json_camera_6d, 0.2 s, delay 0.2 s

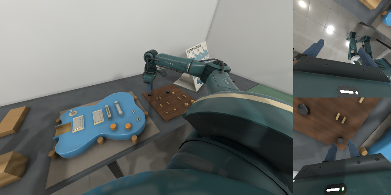R 22 -52 653, -1 78 63, -34 59 -73, 36. L -440 166 -68, 0 78 63, 73 -43 53, 110. Base. Head -43 39. Camera 425, 0 -78 -63
{"right": {"position": [0.022, -0.052, 0.653], "rotation": [0.941, 0.220, -0.258, -0.339, 0.592, -0.731], "gripper": 0.036}, "left": {"position": [-0.440, 0.166, -0.068], "rotation": [-0.687, -0.459, 0.563, 0.726, -0.434, 0.533], "gripper": 0.110}, "base": [0.000, 0.000, 0.000], "head": [-0.758, 0.682]}

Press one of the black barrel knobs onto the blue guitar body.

{"right": {"position": [0.020, -0.042, 0.670], "rotation": [0.941, 0.221, -0.258, -0.339, 0.592, -0.731], "gripper": 0.036}, "left": {"position": [-0.440, 0.166, -0.068], "rotation": [-0.687, -0.458, 0.563, 0.726, -0.434, 0.533], "gripper": 0.110}, "base": [0.000, 0.000, 0.000], "head": [-0.757, 0.682]}
